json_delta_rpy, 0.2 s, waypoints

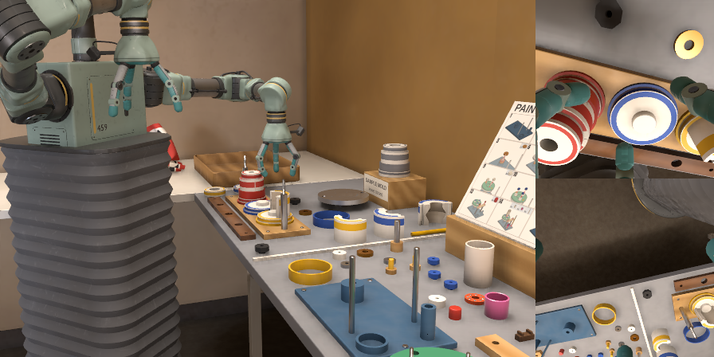R 341 -170 370, 0 0 -100, 0 100 0, 142, tips 0 -82 147, 71 41 147, -71 41 147. L 378 405 125, 0 0 -100, 100 0 0, 75, tips 0 51 147, 36 -21 146, -38 -22 146. Base. Camera 1159 -1138 473, -46 86 -21, 89 46 -2

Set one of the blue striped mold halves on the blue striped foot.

{"right": {"position": {"x": 0.2, "y": -0.1, "z": -0.1}, "index": {"index_x": -0.1, "index_y": 0.0, "index_z": 0.0}}, "left": {"position": {"x": 1.8, "y": 11.4, "z": 6.7}, "rotation": {"roll": 0.4, "pitch": -0.2, "yaw": 4.6}, "grip": 0.41, "thumb": {"thumb_x": 0.0, "thumb_y": -10.6, "thumb_z": 0.0}, "index": {"index_x": -6.4, "index_y": 4.2, "index_z": 0.0}, "middle": {"middle_x": 6.9, "middle_y": 4.3, "middle_z": -0.1}}, "base": {"forward": 0.2, "left": 0.0, "turn_left": 0.0}}
